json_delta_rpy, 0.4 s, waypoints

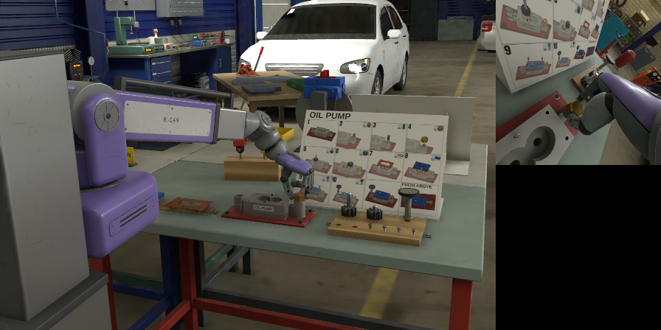R 636 -266 72, 0 -1 -100, 27 -96 1, 8, tips 15 27 121, 16 67 123, 7 34 83, -8 30 75, -17 31 66. Base. Camera -775 -639 563, 90 34 -27, 34 -94 -3

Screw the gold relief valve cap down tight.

{"arm": {"position": {"x": 0.0, "y": 0.6, "z": -0.8}, "rotation": {"roll": 0.0, "pitch": 0.0, "yaw": -4.5}, "grip": 0.00, "thumb": {"thumb_x": 1.7, "thumb_y": 15.4, "thumb_z": -5.7}, "index": {"index_x": 2.0, "index_y": -17.7, "index_z": -4.0}, "middle": {"middle_x": -0.2, "middle_y": -2.1, "middle_z": -6.4}, "ring": {"ring_x": 0.1, "ring_y": -1.6, "ring_z": -6.0}, "little": {"little_x": 1.8, "little_y": -1.7, "little_z": -6.6}}, "base": {"forward": 0.1, "left": 0.0, "turn_left": 0.0}}
